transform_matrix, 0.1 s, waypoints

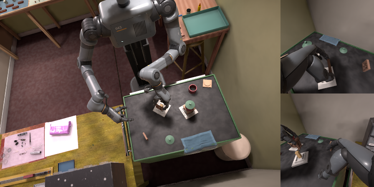R 511 -185 115, -12 69 -71, 98 18 1, 55, tips 17 -2 124, 28 94 125, 6 44 75, -13 40 67. L 532 27 144, 24 -39 -89, -60 -78 19, 29, tips 16 -13 123, 26 -72 125, 6 -45 64, -13 -42 57. Base. Camera 872 -15 1167, -41 -5 -91, 25 95 -17
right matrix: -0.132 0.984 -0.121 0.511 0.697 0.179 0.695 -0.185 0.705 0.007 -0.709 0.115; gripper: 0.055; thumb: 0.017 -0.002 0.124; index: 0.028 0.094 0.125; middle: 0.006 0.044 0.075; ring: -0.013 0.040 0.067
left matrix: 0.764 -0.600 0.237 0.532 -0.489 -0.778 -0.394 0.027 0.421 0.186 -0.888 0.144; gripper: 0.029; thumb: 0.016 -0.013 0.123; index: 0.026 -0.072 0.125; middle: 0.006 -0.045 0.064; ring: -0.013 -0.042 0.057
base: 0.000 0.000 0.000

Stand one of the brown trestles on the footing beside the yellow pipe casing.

right matrix: -0.135 0.984 -0.120 0.511 0.699 0.180 0.692 -0.184 0.703 0.009 -0.711 0.116; middle: 0.006 0.045 0.075; ring: -0.013 0.041 0.067
left matrix: 0.769 -0.593 0.240 0.526 -0.482 -0.784 -0.392 0.030 0.420 0.186 -0.888 0.099; gripper: 0.014; thumb: 0.018 -0.025 0.122; index: 0.025 -0.061 0.123; ring: -0.013 -0.041 0.057
